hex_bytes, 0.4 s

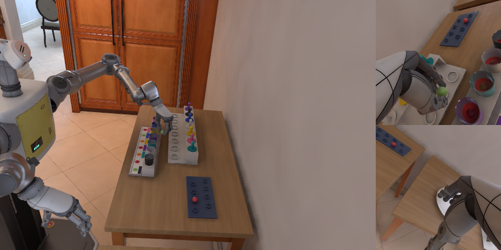R -291 682 515, 0 100 0, 100 0 -6, 104, tips 9 -10 133, 25 112 135, 7 113 135, -11 113 131. L -58 781 1203, 0 100 0, -86 1 52, 14, tips 16 -33 134, 26 -64 136, 6 -61 135, -11 -46 60. Base. Camera 908, 5 52 85, 100 -10 0

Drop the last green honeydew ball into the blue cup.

8057FF7FE800800800000800800800800800800800800800800800800563BA2774800800800FFF800800800800800800800800800800800800800800800
